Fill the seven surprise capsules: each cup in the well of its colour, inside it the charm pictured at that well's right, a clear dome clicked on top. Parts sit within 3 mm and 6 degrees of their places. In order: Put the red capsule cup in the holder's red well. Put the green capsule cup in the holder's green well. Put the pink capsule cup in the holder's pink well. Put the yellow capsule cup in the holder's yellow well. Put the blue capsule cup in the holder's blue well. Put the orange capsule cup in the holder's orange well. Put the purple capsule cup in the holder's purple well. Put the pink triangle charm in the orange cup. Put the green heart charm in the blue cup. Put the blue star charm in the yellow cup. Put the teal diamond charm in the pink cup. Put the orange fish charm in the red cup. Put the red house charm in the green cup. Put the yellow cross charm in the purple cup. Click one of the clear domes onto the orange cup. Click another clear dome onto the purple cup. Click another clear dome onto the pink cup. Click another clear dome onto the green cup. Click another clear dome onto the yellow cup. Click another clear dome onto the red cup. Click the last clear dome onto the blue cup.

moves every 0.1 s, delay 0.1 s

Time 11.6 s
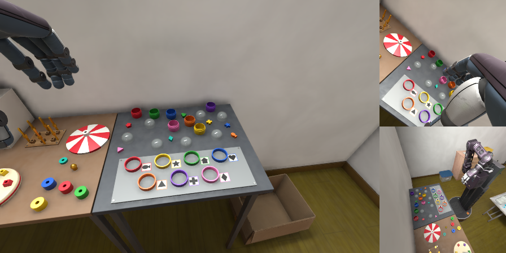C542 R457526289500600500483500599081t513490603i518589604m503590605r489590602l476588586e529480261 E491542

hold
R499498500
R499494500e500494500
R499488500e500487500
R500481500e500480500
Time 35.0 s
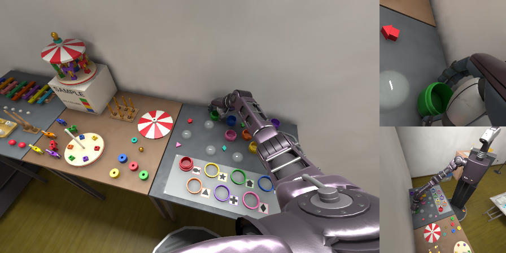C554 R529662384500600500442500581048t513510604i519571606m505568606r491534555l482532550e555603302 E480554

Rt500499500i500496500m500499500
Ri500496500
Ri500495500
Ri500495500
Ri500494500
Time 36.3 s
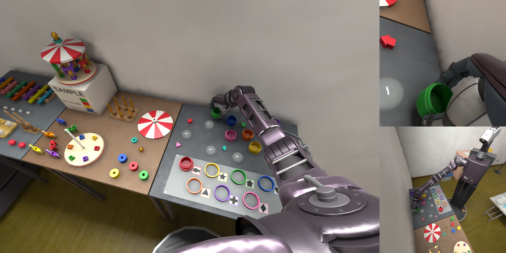C554 R530654381500600500442500581040t513511605i520563606m506565605r491534552l483533547e560603300 E480554

R511487445t501514498m500493499r500500498
R512496440t501516497i499493498m500493498r500500498l500500498e537508451
R512500439t501517497i499492498r500501498l500501498
R512500438m500492498r500501498
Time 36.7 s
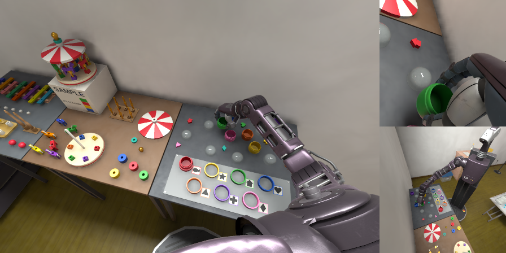C554 R534649361500600501442499581040t513511604i520563605m506564605r492534550l482533545e575606285 E480554

R512500438i499492499
R512500439r500501499l500501499
R512501439
R512502440
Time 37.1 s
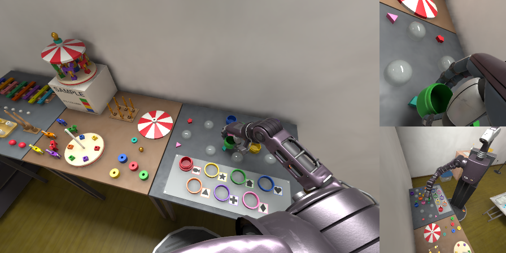C554 R539649337500600501442499581040t513511604i520563605m506564605r492535548l482535543e587605265 E480554

R511504442e514488446
R510508449e508489450
R508513458e503491459
R505513472t501514498i499493499m499493498r500501499e501493472
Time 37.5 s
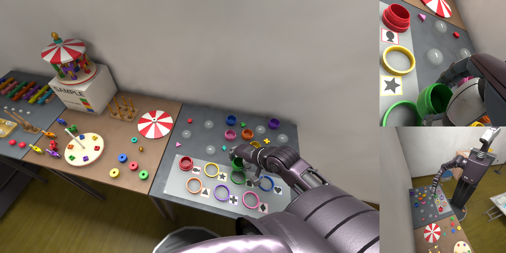C554 R543651316500600501442499581040t513511604i520563605m506564605r492536548l482535543e593601244 E480554

R502508487t501512499i499494499m500494499
hold
R499500500
hold
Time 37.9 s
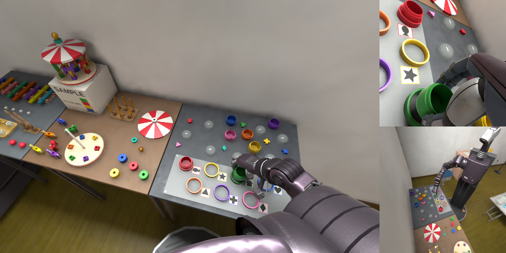C554 R545654311500600500442500581041t513510605i520563605m506565605r492536547l482535543e593599237 E480554

R499501500500500499500
R498508500500500497500
R498516500501500496500
R498517501
R499514500
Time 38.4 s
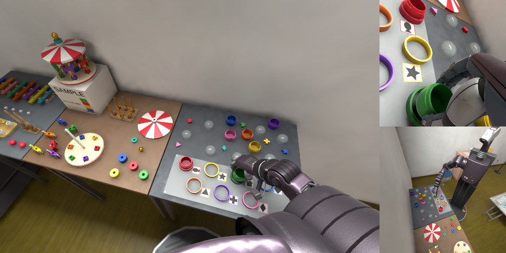C554 R544657311503600501442501581041t513510605i520563605m506565605r492536547l482535543e592601237 E480554

R499508501
hold
hold
hold
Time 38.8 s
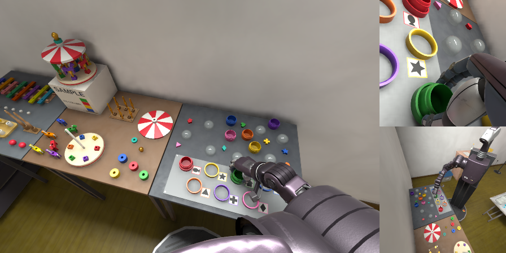C554 R544661311503600501442501581041t513510605i520563605m506565606r492536547l482535543e590602237 E480554

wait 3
R499501501
hold
hold
Rt501515498m499493498
Rt501516498i500493499
R499500500t500508499i500496500m500496499
R499499500t500499500i499500500m501500500
Rt500498500i500502500m501502500
Rt500496500i500504500m500505500
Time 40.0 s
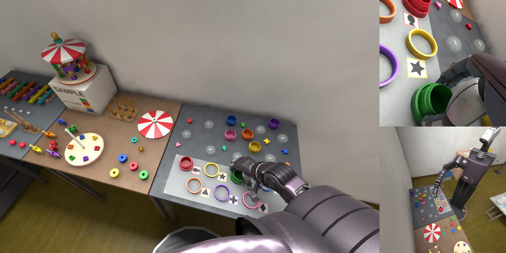C554 R544661311503600501442501581043t513509605i519564605m505565605r492536547l482535543e590602237 E480554

Rt500492500i500511500m500511500r500500501l500500501
Rt500494500r500500503l501498502
Rt500498500m500505500r500499503l500498504
R499497501t500497500i500506500m500505500r500498506l500499503
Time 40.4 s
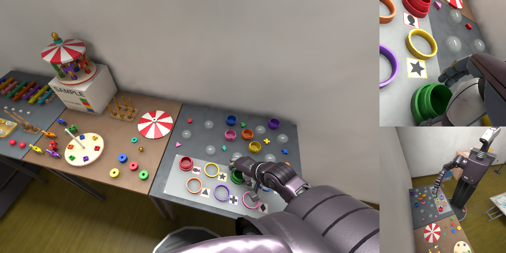C554 R544661311503600501442501581060t513502605i520574606m506575605r492536549l482534544e590602237 E480554

R499487502
R499477505r500500503l500501503
R498471515r500500502
R498472528l500500501
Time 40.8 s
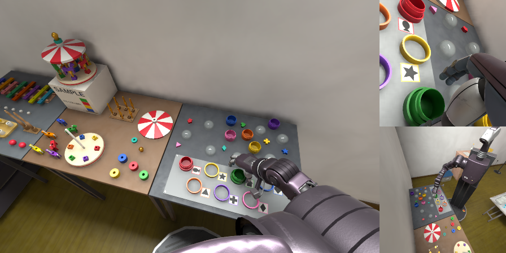C554 R544655312503600501442501581067t513500605i520579606m506579606r492535554l482534548e592601238 E480554

R498480542500500501500r500499501l501499502
R498490551499500501500
R497497555499500501500l501500501
R497499555500500501500
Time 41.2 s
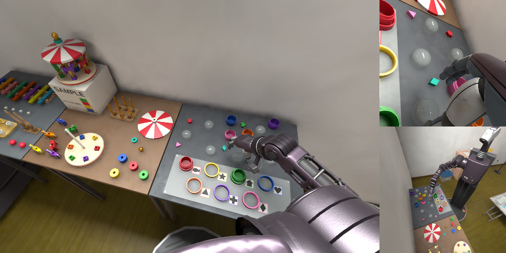C554 R544648329502600500442501581067t513499605i520579606m506579606r492534555l482533550e593601252 E480554

R498500553500500501500e485506544
R498501550500500501500
R498504542
R498505534501500501500
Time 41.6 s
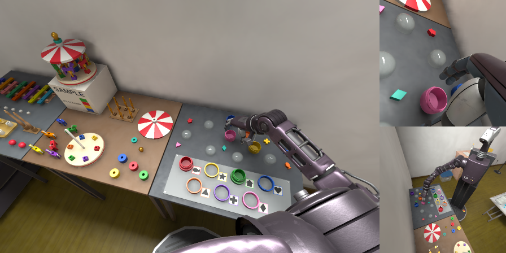C554 R543648349501600499442501581067t513499605i520579606m506579606r492534555l482533550e588603270 E480554

R498504519
R499501507
hold
hold
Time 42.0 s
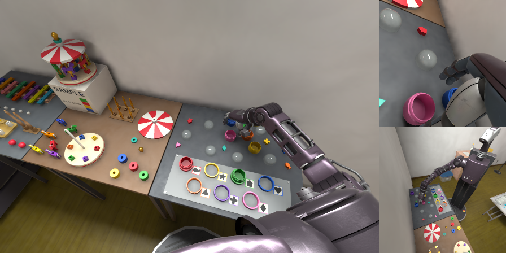C554 R543650356500600500441500581067t513499605i520579606m506579606r492534555l482533550e584603277 E480554

hold
hold
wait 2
R500514499t500504500i500496500m500495500
R500528499
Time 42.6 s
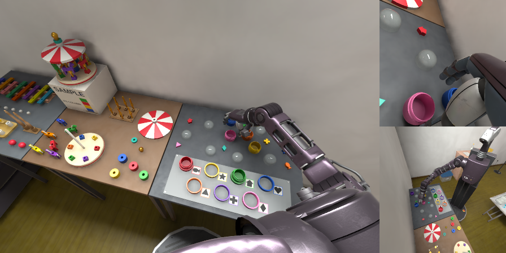C554 R543650356500600500442500581067t513500605i520579606m506579606r492534555l482533550e584603277 E480554

R500532498499500500500t499504500i500496500m500495500
R499525499t499504500i500496500m500495500
R499514499t500504500i500496500m500495500
Rt500504500i500496500m500495500
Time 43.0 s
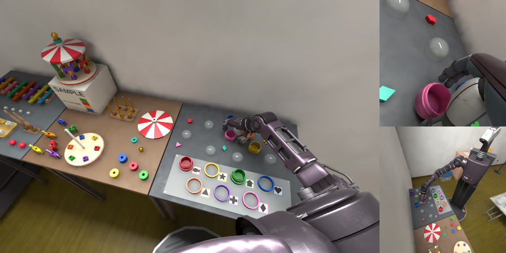C554 R543661355500600499441500581055t512505605i520573606m506572606r492534555l482533550e581606276 E480554

Rt500504500i500496500m500495500
Rt500504500i500496500m500495500
Rt500504500i500496500m500495500
Rt500504500i500495500m500494500
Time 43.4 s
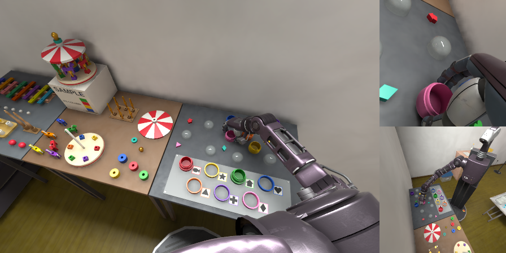C554 R543662355500600500441500581045t513509605i520568606m505566606r492534555l482533550e580607276 E480554

Rt500499500i500495500m500499500
Ri500495500
Ri500494500
Rt500507500i500498500m500496499
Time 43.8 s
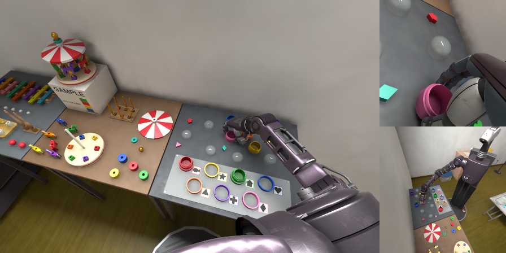C554 R543662355500600500441500581044t513508605i520563606m505565606r492534555l482533550e580607276 E480554

Rt501514499i500497499m500493498r500500498l500500498
Rt501519498i500495499m500492498
Rt501516498i499493499r500500497l500500498
R499493499t501517498i499492499m499490498l500500498
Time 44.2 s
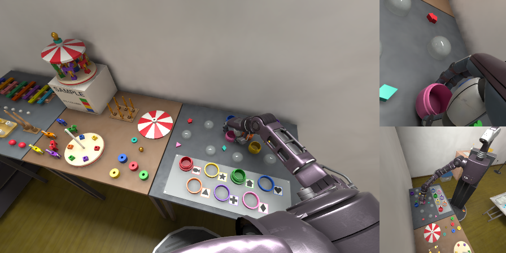C554 R543662355500600500441500581041t513510605i520563606m506564605r492534553l482533548e580607276 E480554

R499481498i499492498r500500498
R501472491r500500498l500500498
R502470479
R504476464r500500498l500501498
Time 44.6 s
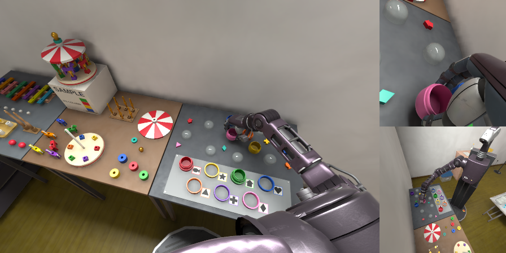C554 R543654353500600500442500581040t513510605i520562605m505563606r492534551l482533546e583605275 E480554

R505486452e523490461
R506494446r500501498l500501498e520491454
R506498444e517491451
R507500445
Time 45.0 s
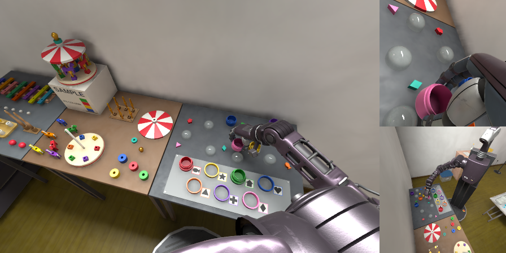C554 R546649335500600500442500581040t513510605i520562605m505563606r492534549l482535544e592601262 E480554

R507501445
R506501445r499501499l500501499
R506500445
R506502446
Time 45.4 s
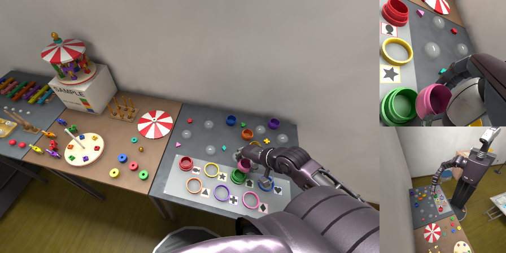C554 R549649314500600500442500581040t513510605i520562605m505563606r492535548l482535543e596596242 E480554

R506504448
R505508454
R504512463
R502512476
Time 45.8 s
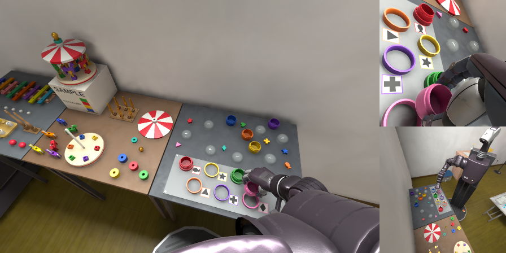C554 R551651295500600500442500581040t513510605i520562605m505563606r491535547l482536543e596588223 E480554

R501508488
hold
hold
hold
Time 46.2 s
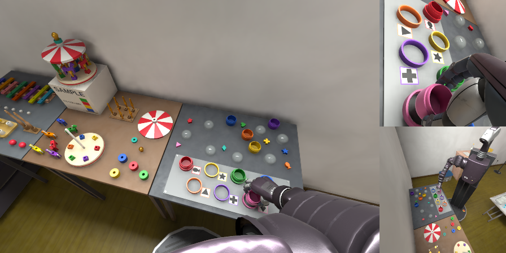C554 R552654290500600500441500581040t513510605i520562605m505563606r491535547l482536543e595586217 E480554

hold
Rt500517497i499493499m501491497r500501499
R498500502
hold
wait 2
